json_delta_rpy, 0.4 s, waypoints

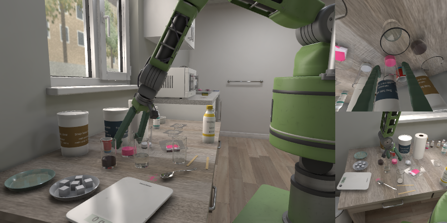R 676 393 834, 55 -7 -83, 12 99 0, 86. Camera 0 940 1084, 63 -76 -14, -77 -64 1

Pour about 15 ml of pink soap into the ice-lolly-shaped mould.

{"arm": {"position": {"x": -0.2, "y": 0.0, "z": 0.2}, "rotation": {"roll": 0.1, "pitch": 0.0, "yaw": 0.0}, "grip": 0.27}}
